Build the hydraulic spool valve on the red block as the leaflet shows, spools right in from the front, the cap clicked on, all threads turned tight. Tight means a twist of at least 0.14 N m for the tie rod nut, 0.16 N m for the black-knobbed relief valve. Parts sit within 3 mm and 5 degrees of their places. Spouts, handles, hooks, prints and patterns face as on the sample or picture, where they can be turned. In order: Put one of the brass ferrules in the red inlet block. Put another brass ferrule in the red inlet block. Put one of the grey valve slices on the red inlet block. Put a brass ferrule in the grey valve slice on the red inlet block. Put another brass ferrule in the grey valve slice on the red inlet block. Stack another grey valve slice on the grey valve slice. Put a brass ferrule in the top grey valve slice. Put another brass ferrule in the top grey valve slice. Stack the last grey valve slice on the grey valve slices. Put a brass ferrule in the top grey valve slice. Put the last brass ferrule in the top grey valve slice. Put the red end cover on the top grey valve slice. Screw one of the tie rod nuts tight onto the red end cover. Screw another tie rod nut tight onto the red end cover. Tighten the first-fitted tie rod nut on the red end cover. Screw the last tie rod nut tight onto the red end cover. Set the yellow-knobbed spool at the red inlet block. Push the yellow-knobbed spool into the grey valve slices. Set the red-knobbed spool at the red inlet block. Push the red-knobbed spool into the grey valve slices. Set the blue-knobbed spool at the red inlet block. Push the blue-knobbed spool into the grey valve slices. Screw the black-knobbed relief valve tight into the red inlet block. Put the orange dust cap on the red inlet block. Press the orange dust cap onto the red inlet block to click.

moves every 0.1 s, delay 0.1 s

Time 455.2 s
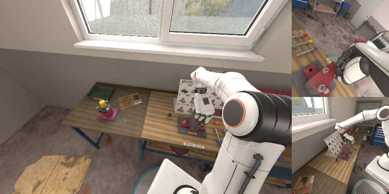C547 R589647339500600500520500402019t522546677i534586678m509586678r486557594l470556584e558544277

R500502500495496499500t499503500i500497500m500497500
R499502500496496499500t499506500i500495500m500495500
R500502499i500495500m500495500
Rt500504498i499499499m500498498r500500499
Rt501512495i499496497m499494496r500500496l500500497
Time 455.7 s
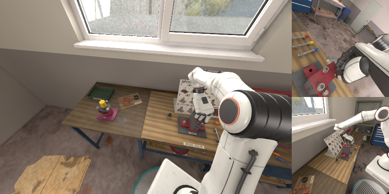C547 R590647340502600496524495403012t522550677i534582678m509584679r486557594l470556584e557546280

Ri499496498l501500496
R501502498499502500500t502519493i499492497m499490496r500500496l501501496
R501501498499505500500t503530488i498487495m499485493r500500496l501501496
R501501498500507501500t503533486i497486494m500484492r500500496
R502501497500509501500i497486494m500486493r500501496l500501497
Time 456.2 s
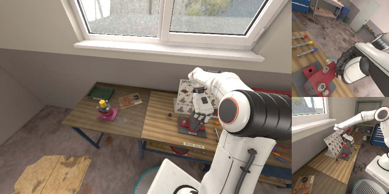C547 R589648340502600495521495402005t522554675i534579676m508581676r486557589l470556580e558546280

R502501497500511500500t504532486i496485494m500486493r500501496l500501497
R502501497500513500500r499501496l500501497
R502501497500514500500r499501496l500501497
R502501497500516500500
R502501497500517500500r500502497l500501498
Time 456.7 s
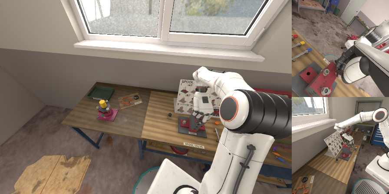C547 R590648340500600495500495400004t522554675i533579676m508581676r486558582l470558575e561548282

R502501497500518500500
R502501497500517500500
R502501497500517500500
R502502497500518500500
R502502496500518500500
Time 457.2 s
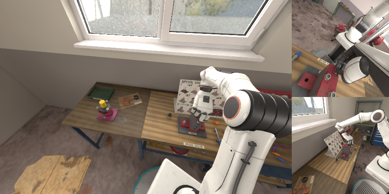C547 R590648340498600495469495405004t522555675i533579676m508581676r486560580l469559573e565550284

R502502496500517500500t504532486i497484494m500486494r499501499
R501502496500517500500
R501502497500516500500
R501502497500511500500
hold
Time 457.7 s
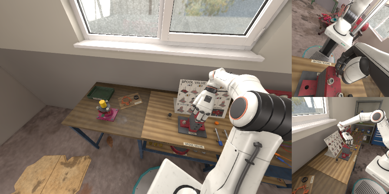C547 R590648340497600495441494419004t520554675i534578676m509582677r485560580l469559572e569551283

hold
R501502497500506500500
R501501497500512500500
R501501497501515500500t508532486m499484493
R501501497501515499500
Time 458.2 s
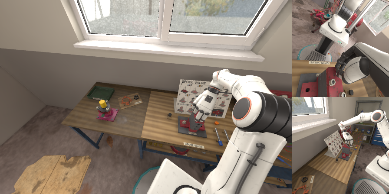C547 R590648339496600496432494427004t519555675i534577676m509583677r485560579l469559572e571550282

R501501497500515499500
R500502497500514500500
R500502498501509500500
R500502498
R500502498500501500500t511532486i496487494m499483492
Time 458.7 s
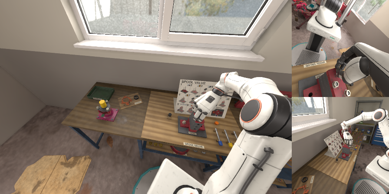C547 R590648339496600497417495445004t518555675i534576676m509583677r485560579l469559572e573549279

hold
hold
R500499498t509525491i497490496m499487494
R500497498t503509497i499496498m500495498
Rt500499500i500501500m500500499
Rt500499500m500501500
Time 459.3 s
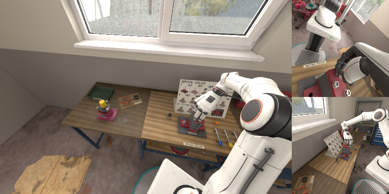C547 R590647339495600497416494445005t517554675i533577676m509584678r485560579l469559572e573549278

Rt501499500i500502500m500501500
Rt501499500i500503500m500502500
Rt501494500i500507501m500505500r500499502l500499502
Rt503491501i500511502m500507500r501496504l500500504
Rt503493501i500510501m500504500r500498508l500498504
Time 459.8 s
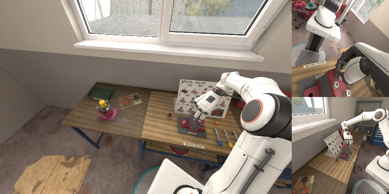C547 R590647339496600497416495446013t518550675i533581676m509587678r485560580l469559573e573548278

R500499499i500505501m500501500r500499506l501497508
R500499499500499500500m500498500r500500504l501498506
R500499499500492500500r500500503l500501504
R499499499500485500500m500499500r500500503l501500503
R498499500500481500500t501500501r500500503
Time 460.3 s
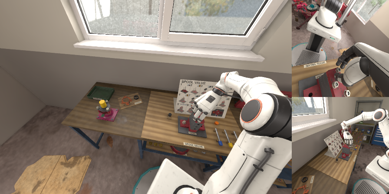C547 R590647339496600497419495442026t520543676i533590678m509590678r486557588l469556582e572549279

R499500499500481500500r500500503
R500500499500481500500r500500503l501499501
R500499499500481500500
R499499500500481499500
R499500499499482499500
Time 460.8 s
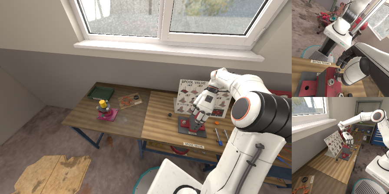C547 R590647339497600496445495417026t521543677i533590678m509590678r486557593l470555585e569550282

R499500499499482500500
R499500499500481500500
R499499499500481499500
R499499499500481499500t500503500i500497500m500497500
R500499499499482500500t501507498i500497499m500498499r500500499l500500499
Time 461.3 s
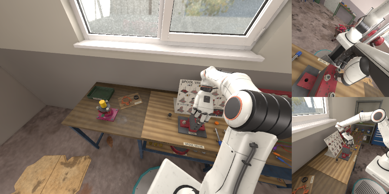C547 R590647339499600495477495403026t521543677i533590678m509590678r486557593l470555585e564549283

R499500498499482500500t501516496i499493498m499494498r500500496l500501497
R499500499500482500500t499500500i500499500m500499500r500500501l500501500
R499500499500481499500t499495501r500500502l500500501
R499501498500481499500
R499500498500481500500
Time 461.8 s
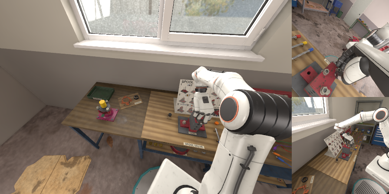C547 R590647339501600495512495401017t522548676i533586678m509586677r486557593l470556584e559547281

R499501498500482500500t499497501
R499501499500483500500t499497501
R499501499500489500500
Rt498496501
Rt498496501
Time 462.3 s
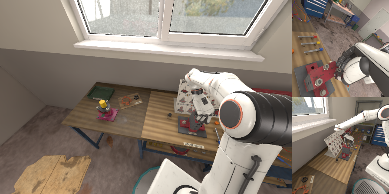C547 R589648340502600496542495410018t523547676i533587678m509587677r486557594l469555585e555544277

Rt498500501i500498500m500498500
R500502498t499503500i500496500m500496500
Rt499504500i500496500
Rt499505500i500495500m500501500
Rt500508498i500498499m500496498r500500499l501500499
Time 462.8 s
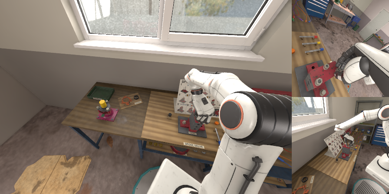C547 R589647340502600496543496410013t522549677i533583678m509585678r486557594l469555585e555543276

Rt501520493i499492497m499490496r500500496l501501496
Rt503529488i498488495m499485494
Rt503529487i498488495m499485493r500500496l501501496
R501501497499502500500t503531486i497488494m499485492r500500496l501501497
R501501497500505500500t503531486i497487495m499484493r500500496l501501497
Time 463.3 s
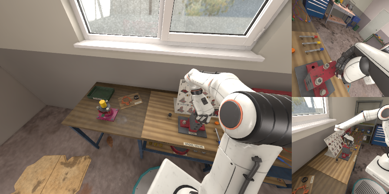C547 R589648340502600496543495410005t523555675i534579676m509583677r486557589l470557580e555544276

R502501497500508500500t503532486i497487495r500501496l500501497
R502501497500511500500t503531486m500486494r500501496l500501497
R502501497500512500500r500501496l500501497
R502502497500513500500m500486493r499501496l500501497
R501502497500513500500
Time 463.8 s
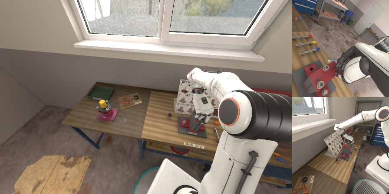C547 R589648340501600495528495404004t521555675i534578676m508582677r486558583l470558575e557545279

R501501496500514500500r499502498l500501498
R501502496500514500500
R501502496500515500500
R501502496500514500500t507532486i497489495r500502499
R501502496500509501500
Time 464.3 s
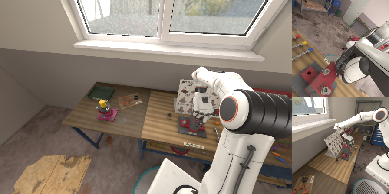C547 R590648340501600495504495400004t519554675i533577676m508583677r486560580l469560573e560548282

hold
R500502496500502500500
Rt509532486m499484492
hold
R500501497499503500500
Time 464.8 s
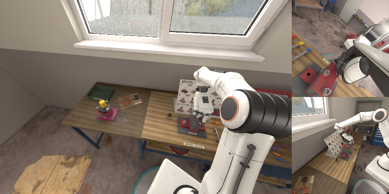C547 R590648340500600495499495400004t518554675i533577676m508582677r486561580l469560572e561548282

R500501496499508500500
R500501496500514500500t510532486
R500501496500517500500
R500501496500517501500
R500501496500511501500
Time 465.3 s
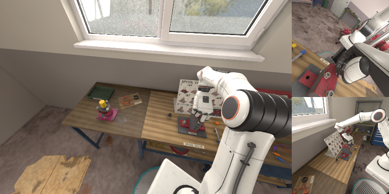C547 R590648340500600495481495402004t518554675i533577676m508582677r486561580l469560572e563549283

hold
hold
R499499497t506517494i499495498m500492496
R499497497t499500500i500499500m500499500
R499497497500502500500t500499500i500501500m500501500
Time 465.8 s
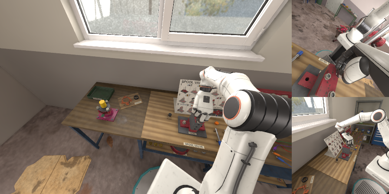C547 R590648340499600495476495403005t518554675i533577676m508583677r486561580l469560572e564550283

Rt500499500i500502500m500502500
Rt501500499i500503500m500502500
R500499498t501499499i500503500m500503500
Rt502493500i500509501m500505500r500497504l501497503
Rt503491501i500512502m501504501r500496505l500498504
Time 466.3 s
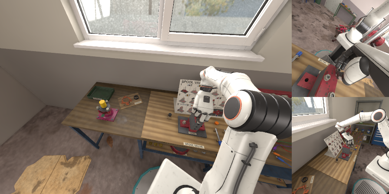C547 R590647339499600495474495403012t518550675i533580676m508586677r486561580l469560572e564549283

Ri500508502m501503501r500497509l501497508
Rt502498501r500500506l500499505
R500498499r500500504
R500493499r500500503l500500502
R500488498500498500500r500500503l501500502
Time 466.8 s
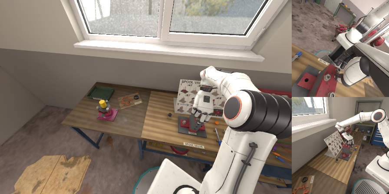C547 R590647339499600495474495404026t521543676i533590678m509590678r486558589l469556580e564550283

R500490498500494500500r500500503l501500502
R500495499500489500500r500500503l501500502
R500498499500485500500l500500502
R500498499501483500500
R500498498501482500500l500499501
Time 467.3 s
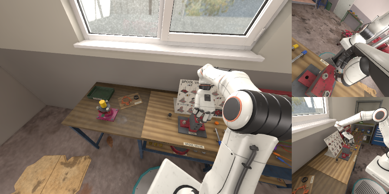C547 R590643339499600496493496400026t521543676i533590678m509590678r486557594l469556584e562548282

R500497498501482500500
R500498498500482500500
R500498498500482500500l501500500
R500498498501482500500
R499497499501483500500
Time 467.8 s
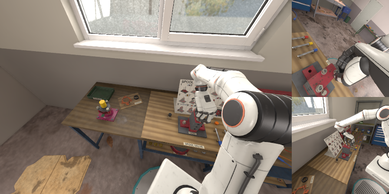C547 R590643339500600497527497404026t521543676i533590678m509590678r486557594l470555584e557544277

R500498499501483500500
R500498499501482500500
R500498498501482500500
R500497498501483500500
R500498498501483500500
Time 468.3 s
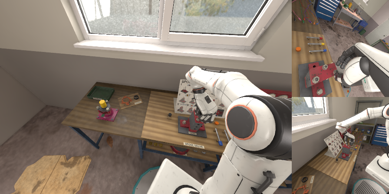C547 R590642339500600498557499418026t521543676i533590678m509590678r486557594l470555584e553540270

R500498498501482500500
R500498498501484500500
R500497499501486500500
R500497499501490500500
R501497498500494500500
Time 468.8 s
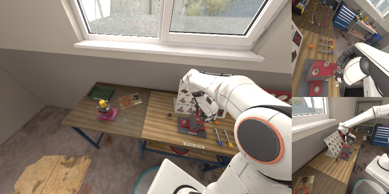C547 R590641339500600500579500439026t521543676i533590678m509590678r486557594l470555584e551536262

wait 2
R500499499
hold
B499500500
B491496500
B478490500
